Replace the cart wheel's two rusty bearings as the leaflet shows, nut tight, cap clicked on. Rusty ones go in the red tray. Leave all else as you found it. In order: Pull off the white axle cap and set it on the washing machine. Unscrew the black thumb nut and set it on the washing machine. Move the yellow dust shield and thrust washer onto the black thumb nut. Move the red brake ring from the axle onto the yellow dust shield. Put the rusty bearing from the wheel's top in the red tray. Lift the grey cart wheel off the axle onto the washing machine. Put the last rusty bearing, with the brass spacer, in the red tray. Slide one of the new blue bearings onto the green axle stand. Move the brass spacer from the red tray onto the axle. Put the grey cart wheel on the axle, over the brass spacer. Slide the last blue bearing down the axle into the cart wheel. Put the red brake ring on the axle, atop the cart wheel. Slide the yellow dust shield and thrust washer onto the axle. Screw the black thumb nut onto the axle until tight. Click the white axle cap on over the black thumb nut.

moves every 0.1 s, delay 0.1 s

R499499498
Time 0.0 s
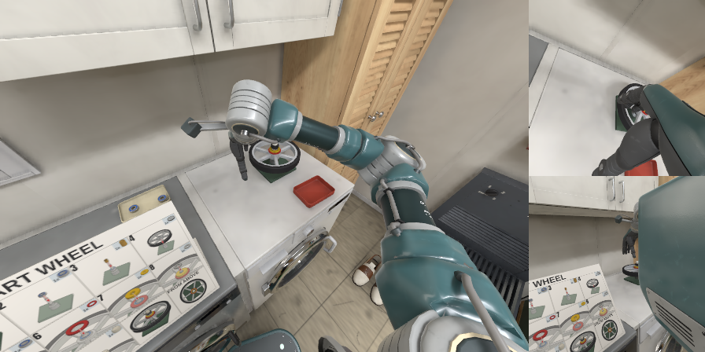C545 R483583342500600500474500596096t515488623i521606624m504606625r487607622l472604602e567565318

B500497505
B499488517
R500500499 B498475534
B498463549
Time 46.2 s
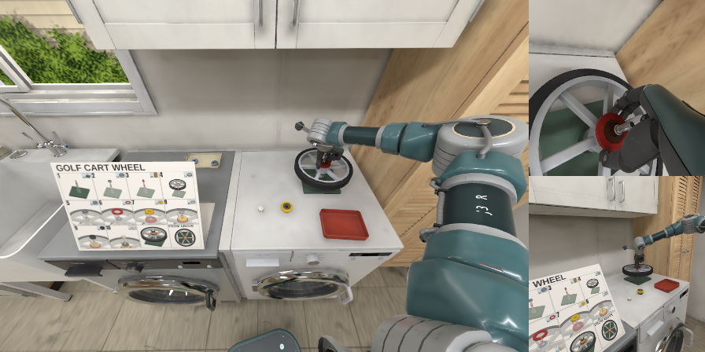C545 R563623388503600501576497565052t515511624i524578626m506578625r490540566l479539559e588547306

Rt501510500i499498500m500500499r500500499l500501499
Rt501514499i499495499m500498499r500500497l500500497
Ri500494499m500495499l501500497
R500492499t500512498i500492499m500494499r500500497l501500497
R500480499r500500497
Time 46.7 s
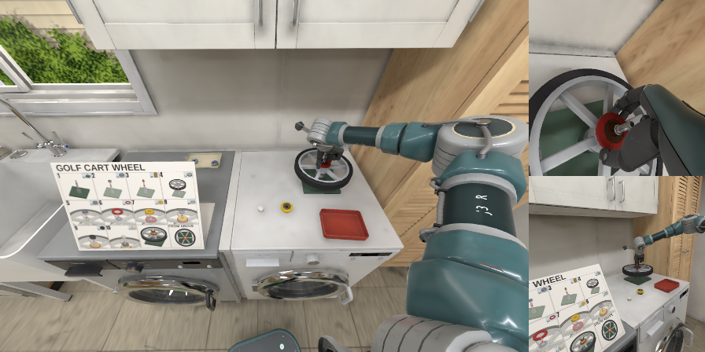C545 R563623388503600501576497565050t515514625i524578625m506578625r490540563l479539557e589547306

R499467498i499493499l500500498
R499459497t501512499r500500497l500500498
R494459494
R487464487r500501497l500501498
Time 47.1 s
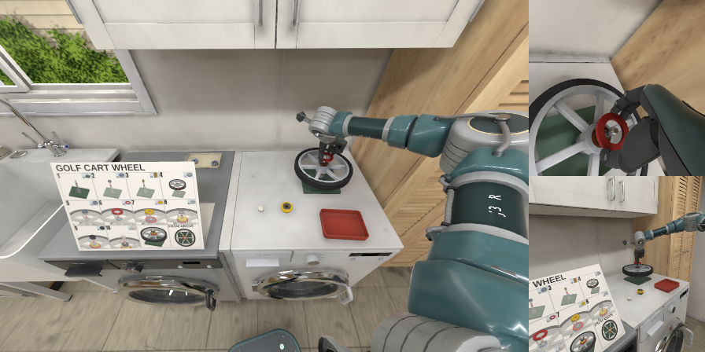C545 R563612387503600502576497565049t515513624i524577625m506578625r490540560l479539554e590543304

R476481477
R466501466
R459517460r500501499l500501499
R457522457e492501507
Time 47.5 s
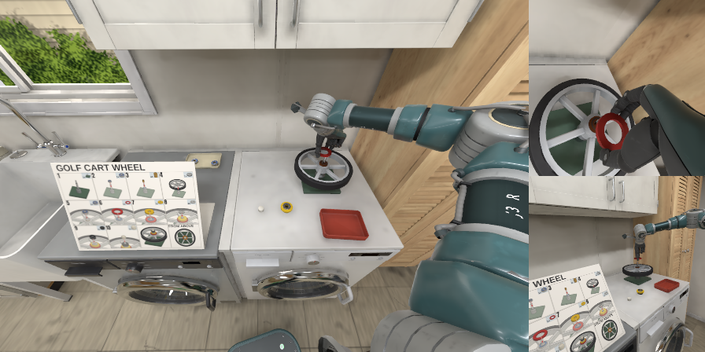C545 R554603380503600502576497565049t515513624i524577625m506578625r490541557l479540552e591540303

R456522457e488501510
R457521457r499501499l500501499e483502513
R458523459e480505515
R462526462
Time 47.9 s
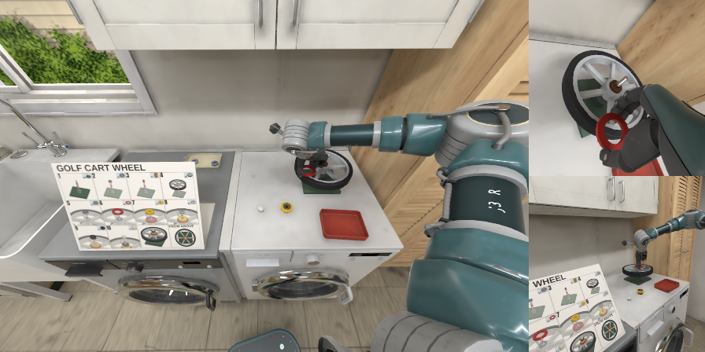C545 R537613363503600502576496565049t515513624i524577625m506578625r490541556l478541551e586541307

R469528468
R478529477
R486530485
R492532491
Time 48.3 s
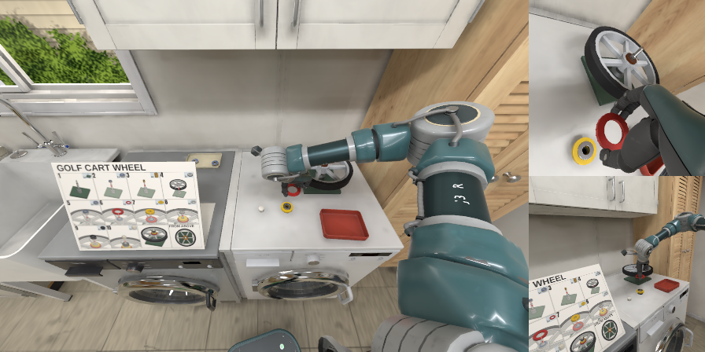C545 R525624350503600502576497565049t515513624i524577625m506578625r490542556l478542551e578545313

R495531495
R498528497
R499519498
R500509499
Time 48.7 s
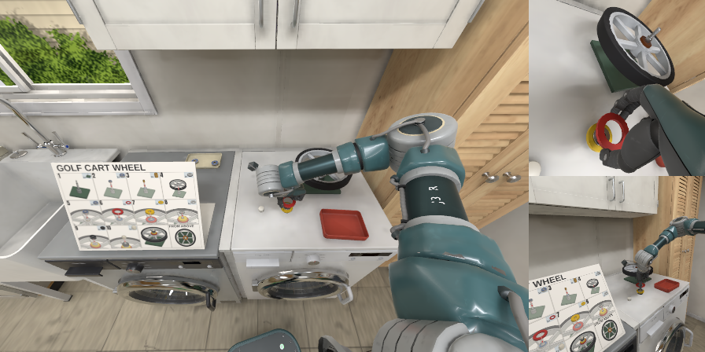C545 R522636348503600501576497565049t515513624i524577625m506578625r490542556l478542551e573552316

hold
hold
hold
R498504499
R498509499
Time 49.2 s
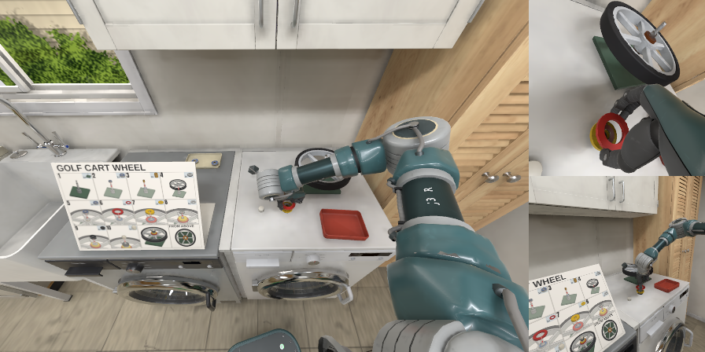C545 R522639348503600501576497565049t515513624i524577625m506578625r490542556l478542551e573553316

R498512498
R499511499
R499506499
hold
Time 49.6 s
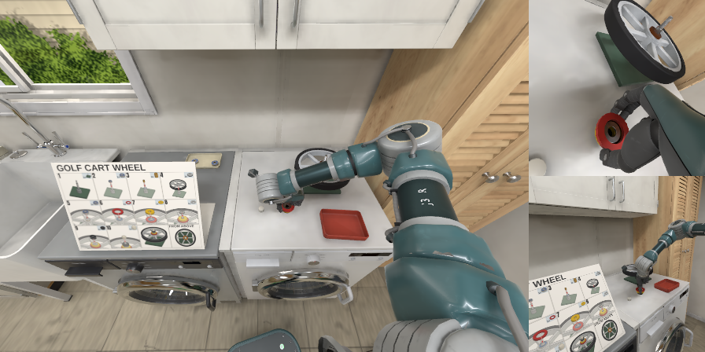C545 R522643348503600501576497565049t515513624i524577625m506578625r490542556l478542551e572555317

hold
Rt502509499i499495499m500496499r500501500
Rt501503500i500498500m500499500
Rt500499500i500501500m500501500r500499500
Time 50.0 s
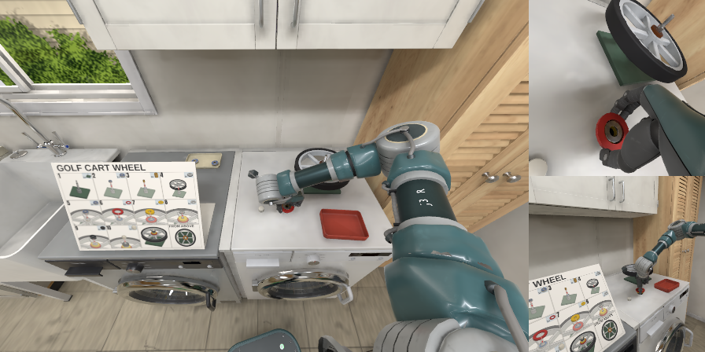C545 R522644348503600501576497565050t515513624i524578625m506578625r490542556l478542551e571556317

Rt499499500i500501500m500502500r500499500
Rt499499500i500502500m500502500
Rt500498500i500502500m500503500
Rt500495500i500506500m500505500r500500501l500499501
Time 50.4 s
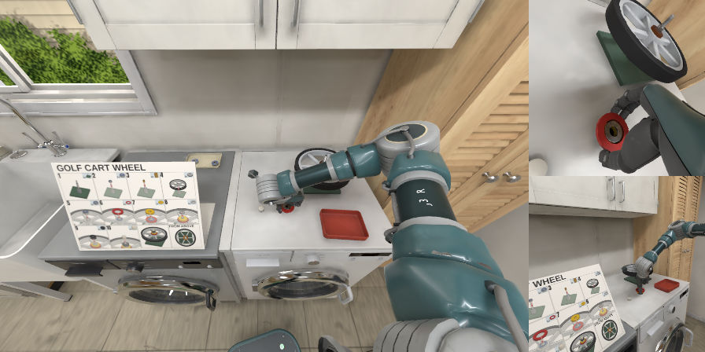C545 R522644348503600501576497565054t515511624i524580625m506580625r490542556l478542551e571556317

Rt500497500m500505500r500499504
Rl501498505
Rr500499507l501499503
Rl501499506
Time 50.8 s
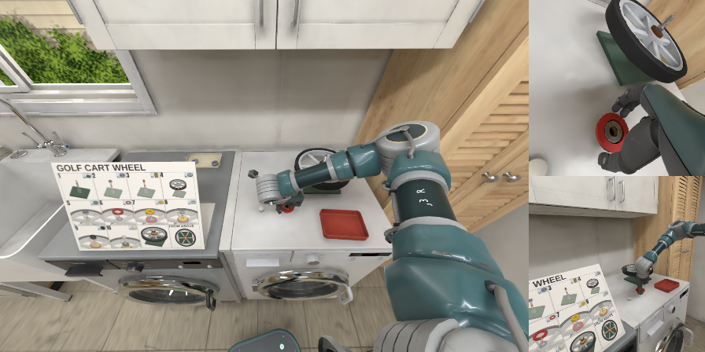C545 R522644348503600501576497565062t515508624i524585625m506585625r490540560l478540554e571556317

Rr500500504
Rr500500502l500499504
Rr500500502
hold
Rm500501500
R499492499
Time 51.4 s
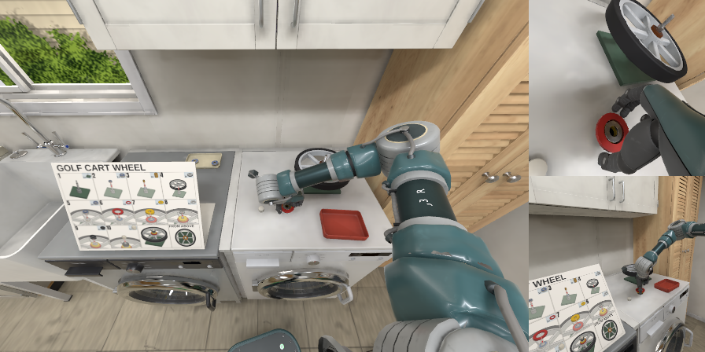C545 R522644348503600501576497565063t514508624i524585625m506585625r490540566l478539560e571556317

R499484498
R499480499e503488498
R500483499e503488498
R500489499
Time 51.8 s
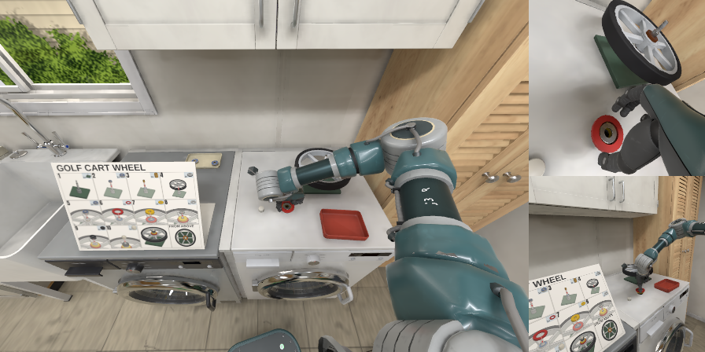C545 R522639348503600502576497565063t514508624i524585625m506586625r490540566l478539560e572553316

hold
R499499499
hold
hold
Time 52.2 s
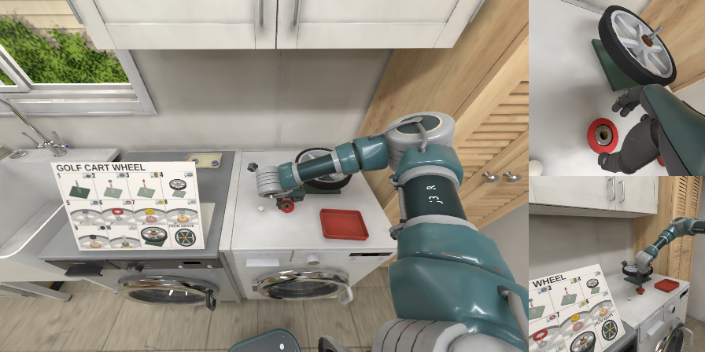C545 R522636348503600501576497565063t514508624i524585625m506586625r490540566l478539560e573551316

hold
Ri499502500m500499500
Rt500495501i497507501m499489498
Rt501488500i495513500m499467480
Rt501484499i494516499m500462461
Rt500486498i494513498m501473459
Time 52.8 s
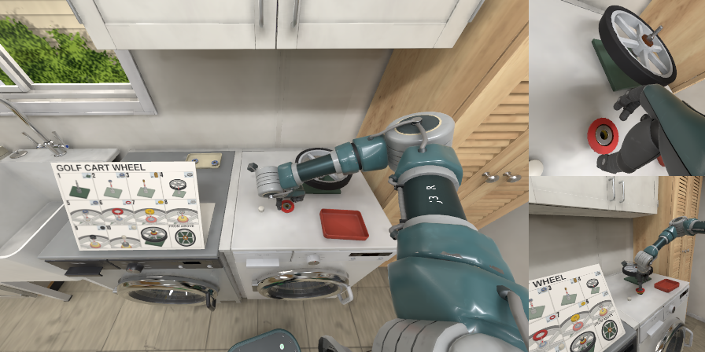C545 R522636348503600501576497565064t515502625i521593626m505570620r490540566l478539560e573551316

hold
Rt500496499
Rm500499494
Rm500500495
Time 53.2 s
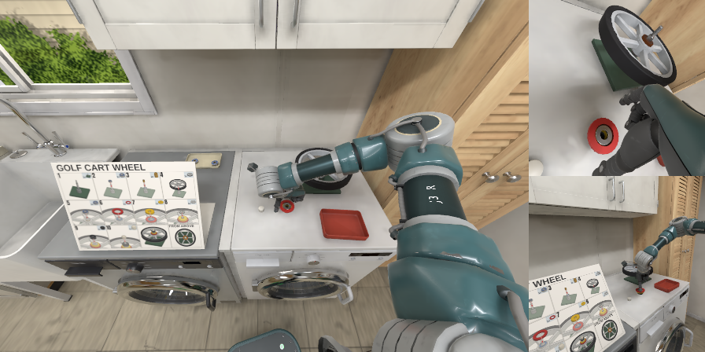C545 R522636348503600501576497565071t515488623i515606624m506543579r490540566l478539560e573551316

hold
hold
hold
R500486500t500509502i500490502
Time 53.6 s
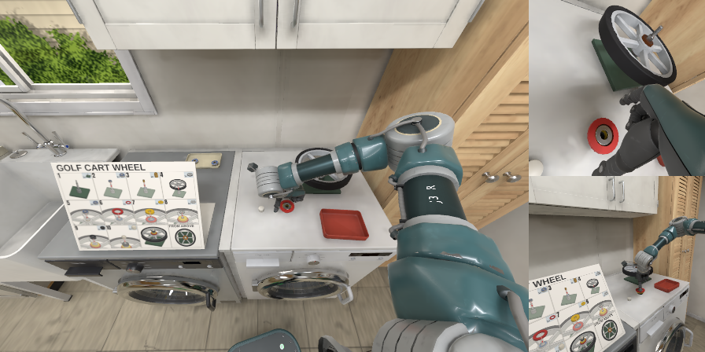C545 R522636348503600501576497565072t515488623i515606624m506543574r490540566l478539560e573551316

R502473501t500515502i500484502
R507466506501500501500t500515499i500484497
R511470510t500511495i500488491
R516476515501500501500t500509489i500489483
